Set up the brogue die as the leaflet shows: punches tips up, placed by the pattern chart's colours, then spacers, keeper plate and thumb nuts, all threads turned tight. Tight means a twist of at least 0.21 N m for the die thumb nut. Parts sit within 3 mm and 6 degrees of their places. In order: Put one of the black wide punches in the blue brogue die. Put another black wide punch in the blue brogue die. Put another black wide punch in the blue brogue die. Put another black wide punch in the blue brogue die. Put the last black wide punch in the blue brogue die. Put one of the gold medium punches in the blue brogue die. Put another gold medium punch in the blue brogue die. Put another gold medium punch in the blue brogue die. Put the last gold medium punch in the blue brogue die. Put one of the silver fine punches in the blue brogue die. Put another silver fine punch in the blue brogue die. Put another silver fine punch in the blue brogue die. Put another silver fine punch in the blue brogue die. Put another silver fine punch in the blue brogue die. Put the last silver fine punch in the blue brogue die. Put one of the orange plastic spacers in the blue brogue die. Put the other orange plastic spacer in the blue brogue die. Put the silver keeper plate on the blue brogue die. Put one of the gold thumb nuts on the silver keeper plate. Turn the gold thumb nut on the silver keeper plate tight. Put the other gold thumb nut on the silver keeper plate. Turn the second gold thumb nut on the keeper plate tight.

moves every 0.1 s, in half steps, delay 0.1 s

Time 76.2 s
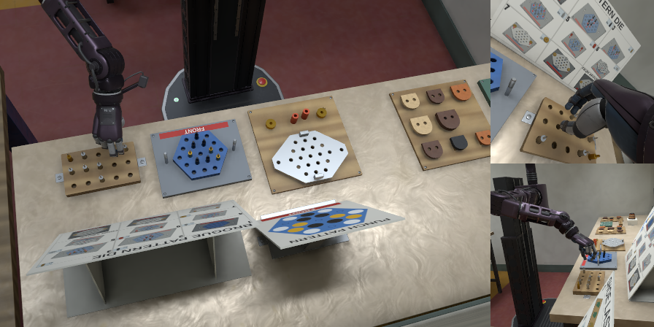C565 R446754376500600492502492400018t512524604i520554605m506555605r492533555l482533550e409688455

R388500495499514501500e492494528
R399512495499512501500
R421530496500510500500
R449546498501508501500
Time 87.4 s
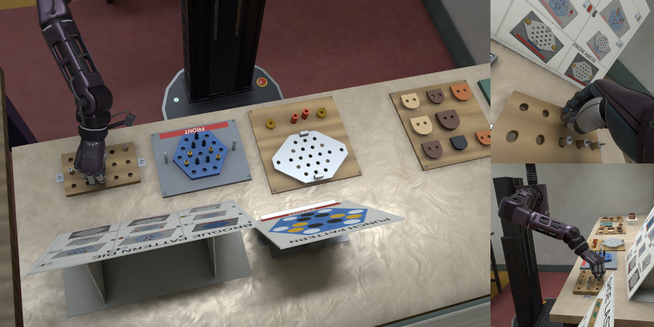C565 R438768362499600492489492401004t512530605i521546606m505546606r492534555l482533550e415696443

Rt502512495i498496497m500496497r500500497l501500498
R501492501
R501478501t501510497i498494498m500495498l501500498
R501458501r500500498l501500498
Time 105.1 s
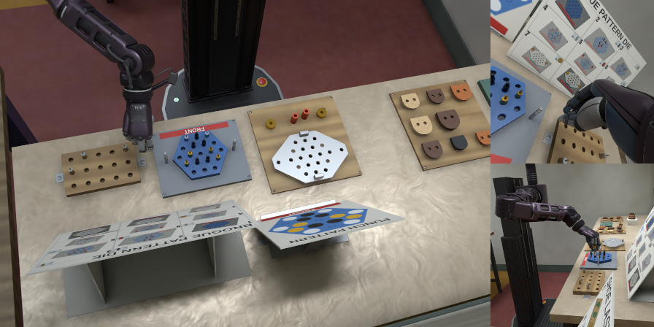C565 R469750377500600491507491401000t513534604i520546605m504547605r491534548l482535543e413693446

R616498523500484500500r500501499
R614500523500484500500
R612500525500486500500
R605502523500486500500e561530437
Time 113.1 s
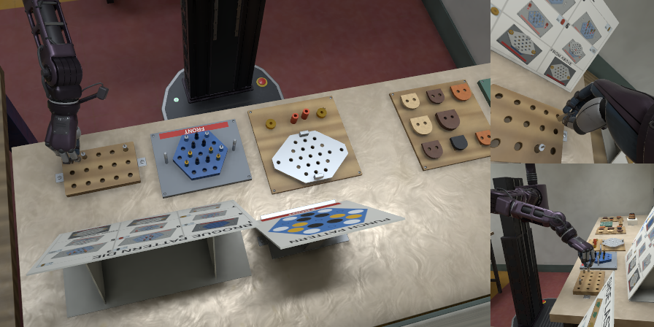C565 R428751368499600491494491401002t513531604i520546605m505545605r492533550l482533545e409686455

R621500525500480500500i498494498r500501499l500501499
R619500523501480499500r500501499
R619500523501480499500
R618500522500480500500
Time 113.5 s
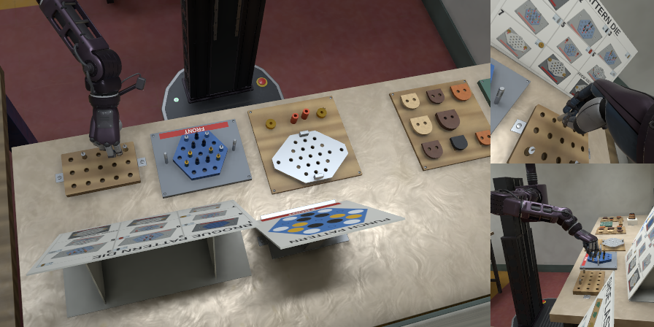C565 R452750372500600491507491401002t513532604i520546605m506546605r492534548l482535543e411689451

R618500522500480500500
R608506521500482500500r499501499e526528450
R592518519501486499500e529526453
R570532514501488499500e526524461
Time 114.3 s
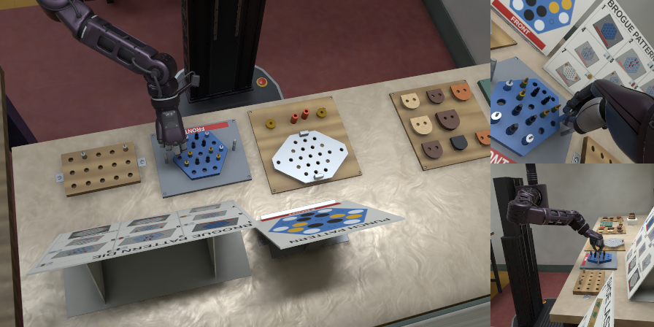C565 R484758378502600492526492404001t512532604i520546605m505544605r491536547l482535543e419699436

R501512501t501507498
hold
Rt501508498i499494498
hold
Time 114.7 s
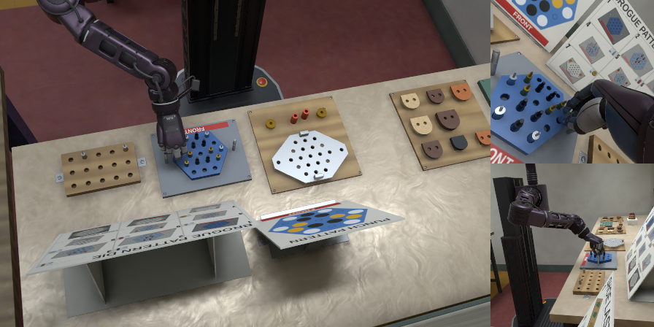C565 R484762378502600492526492404001t512531604i520546605m505544604r491536547l482535543e419700436

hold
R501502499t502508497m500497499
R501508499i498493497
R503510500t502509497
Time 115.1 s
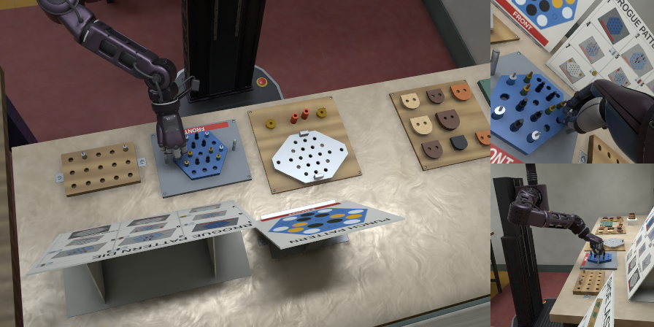C565 R484762378502600492526492404001t512532604i521546605m505545605r491536547l482535543e420701436

R501510501
R501512501
R501512501
R501512501t502510497
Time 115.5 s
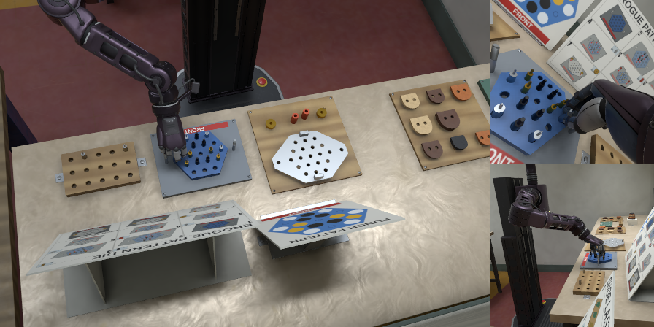C565 R484764378502600492526492404000t512532604i521545605m505544605r491536547l482535543e420701435

R501510501i497493497
Ri497492497
hold
hold
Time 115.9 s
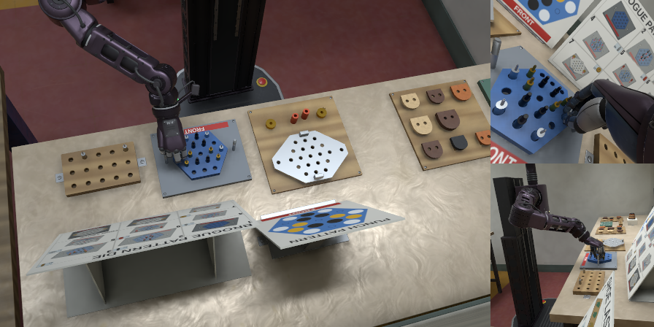C565 R484766378502600492526492404001t512532604i520546605m505544605r491536547l482535543e420702435

Rt502508498i499493498
Rt501503499i500498499m500499500
Rt500499500i500501500m500501500
Rt500497500i500503500m500503500
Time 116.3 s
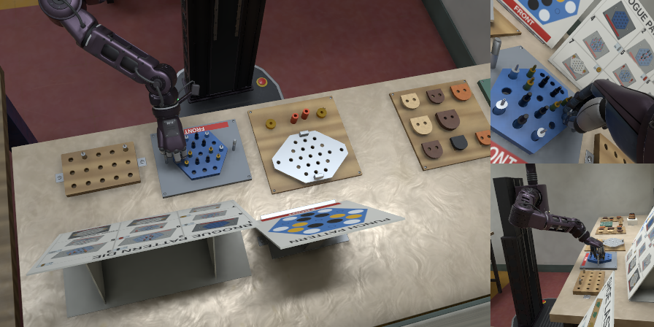C565 R484766378502600492526492404001t512532604i520546606m505545605r491536547l482535543e420702435

Rt500496500i499504500m500505500
Rt500496500i500503500
Rt500498500i499503500m500504500
Ri500502500m500503500r500498502l500499503
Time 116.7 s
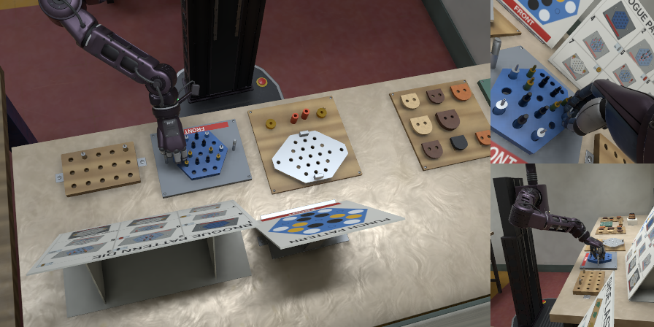C565 R484766378502600492526492404009t512528604i520550606m505549605r491536547l482535543e420702435

R503498500r500499505
R503488500t500499500r500499504l500498505
R501474501m501501500
R494454503499502501500r500500502l500500502
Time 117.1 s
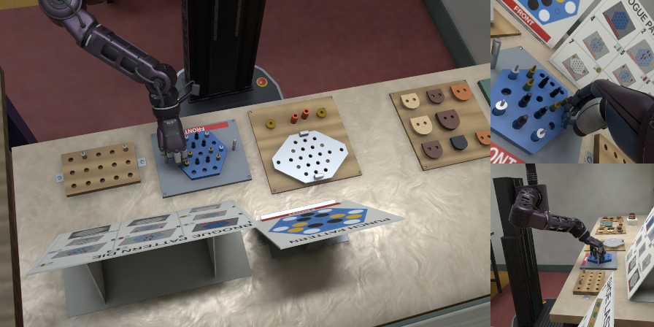C565 R484766378502600492526492404012t512527604i520552606m505552605r491534551l482534546e420702435

R485442505500506500500t501497500i500503499m500503500l501500501
R453448508500512500500r500500502l501500501
R424466513500518500500i500502500m500502500r500500502l501500501
R404482516500522500500t500499500l500500501
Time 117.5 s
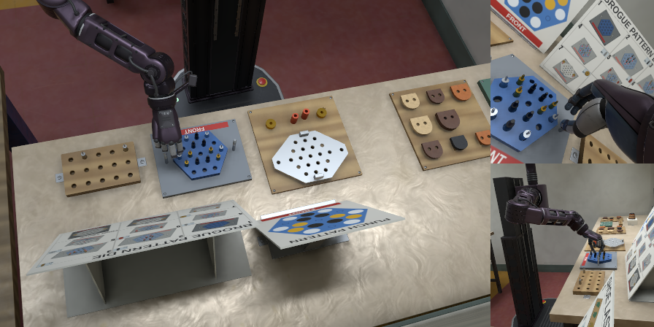C565 R480756379502600492522491403017t513525604i520554605m505554605r491534553l482533549e417697439

R400494517500524500500r500500502l500500501
R404504516500526500500
R413512516500526500500
R434530511500524500500
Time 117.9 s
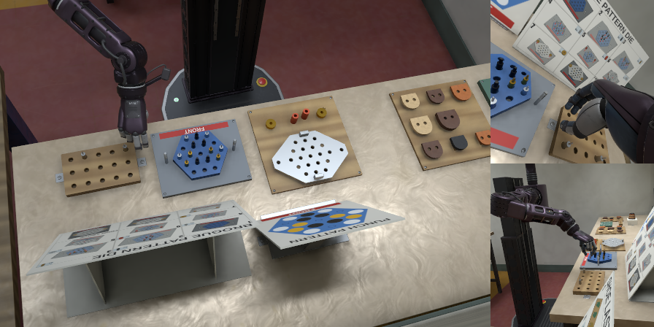C565 R460754382501600491506491401018t513524604i520555605m505555605r491534555l482533550e410690451

R456544508500522503500
R480552503500516503500
R494548500500512500500
R500540500
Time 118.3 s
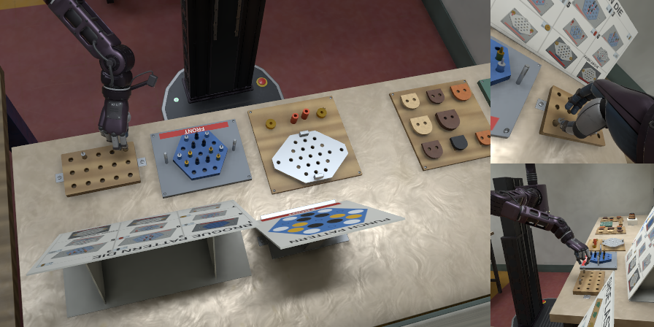C565 R450762384499600491491491401018t513524604i520555605m505555605r491534555l482533550e410689454

R501528501
R501514501
hold
hold
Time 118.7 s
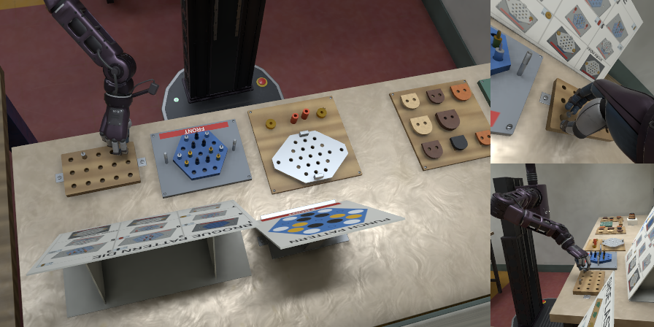C565 R449768383499600491488491401018t513524604i520555605m505555605r491534555l482533550e411691451

hold
R503500500t500504500i500495500m500495500
hold
Rt500504500i500494500
Rt500504500i500494500m500495500
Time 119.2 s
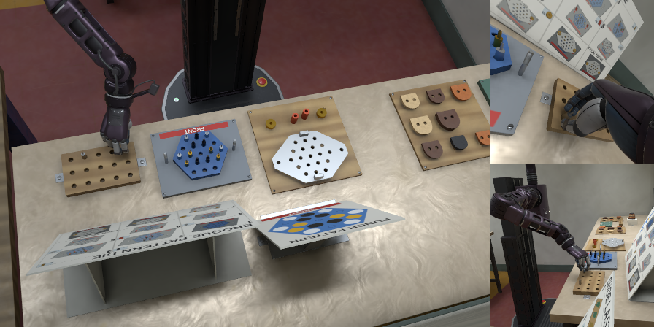C565 R449768383499600491488491401011t513527604i520551606m505551605r491534555l482533550e411691451

Ri500494500m500495500
Rt500504500i500494500m500495500
Rt500499500i500495499
Rt500504499i499498499m500498499
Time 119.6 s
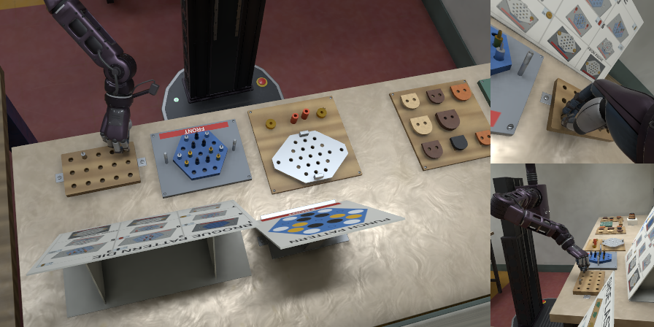C565 R449768383499600491488491401004t513529605i520545606m506547606r491534555l482533550e411691451

Rt501509497i499497498m499497498r500500498l500500498
Rt501514495i499497498m499496497l501500498
R501492501t501512496i499496498r500500497
R501478501i498494498m500494497l501501498
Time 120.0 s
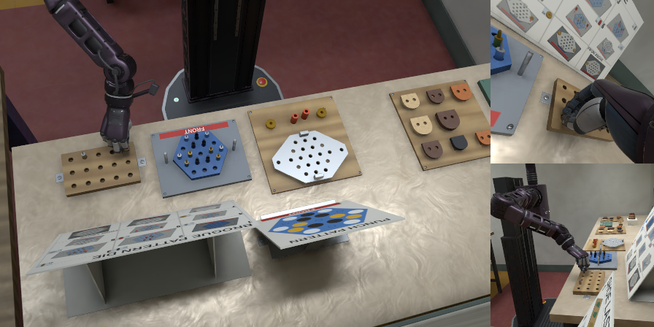C565 R449768383499600491488491401001t513531604i520544605m505546605r491534554l482533548e411691451

R501458501m500493497r500500498
R503440500500498500500r500500498l500500498
R517428497500494500500i499495498r500500498l500500498
R541426492500490500500t500508498i499496499m500494498r500500498
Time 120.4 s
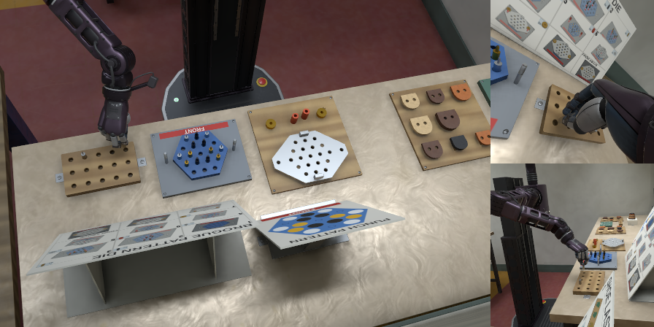C565 R450759383499600491489491401001t513531604i520543605m505546605r491534551l482533546e410689454

R570442487501486501500t500506498i499497499m500495498r500500498l500500498
R596470481501484501500i499497499r500501498l500501498
R607492478500482500500t500507498r500501498
R613498478499480499500
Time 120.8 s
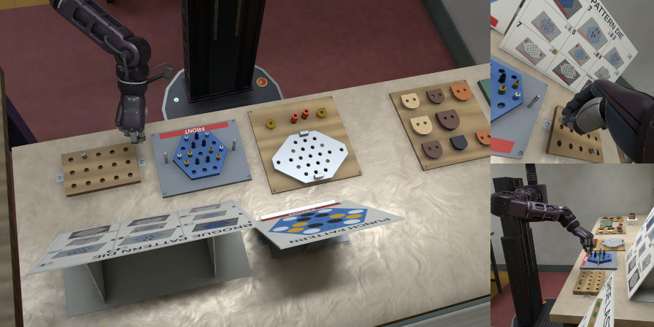C565 R464750381500600492499492400002t513531604i520543605m505546605r492534549l482534544e411690450

R611498479500480500500e547538423
R611500479500480500500e556534421
R610500478499480501500e558530425
R607502481499482499500
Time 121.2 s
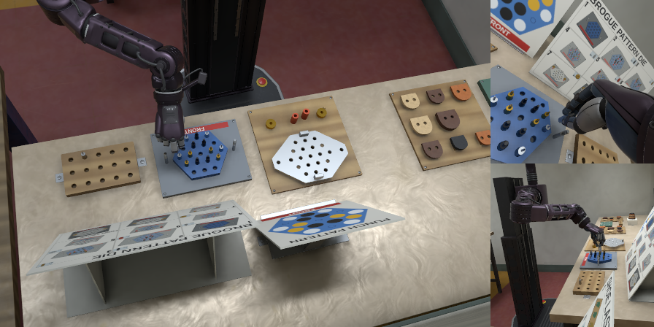C565 R486750376501600492513492401002t513531604i520543605m505546605r492535548l482534543e420698434

R594508483499484499500
R578522486500486500500
R555536492500488500500
R530544498500492500500i500498499r500501499
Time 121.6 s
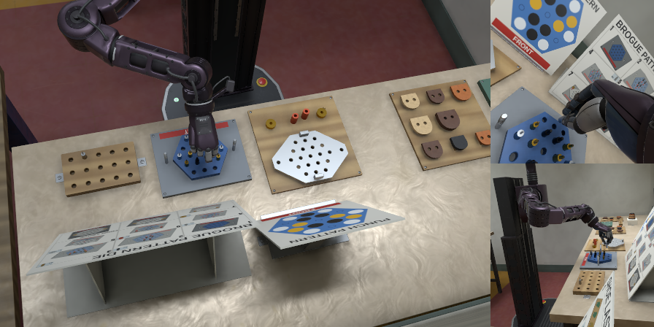C565 R504753373502600492523492403002t513531604i520543605m505546605r492535548l482534543e432705422

R513542501499496499500
R504534501499498499500
R501524501
hold
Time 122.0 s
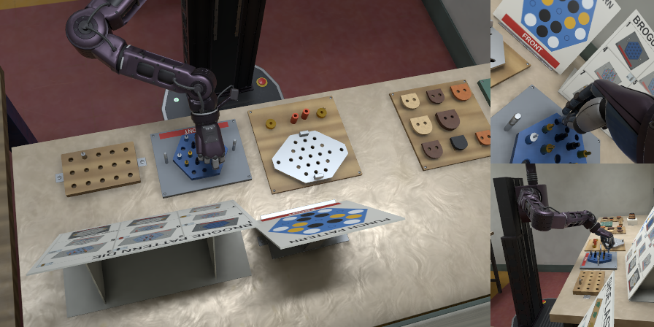C565 R507761372502600492526491404001t513531604i520544605m505546605r492536547l482534543e435709421

R500502503
Rt499508497i499497499l500501499
hold
R501500501t499509497i499496499m500494497
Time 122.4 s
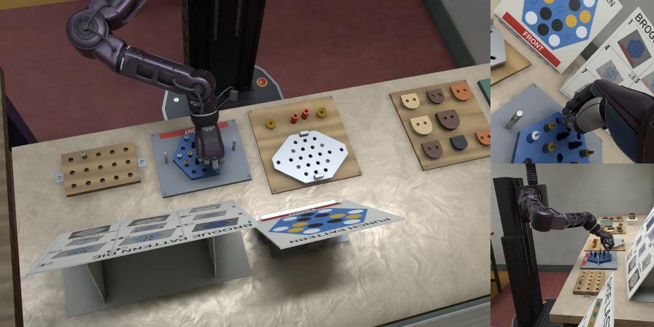C565 R506762372503600492526491404001t513531604i520544605m505546605r492536547l482535543e435710421

R503504500
R503508500t500509497m500493497
R503510500t500510497
R501510501
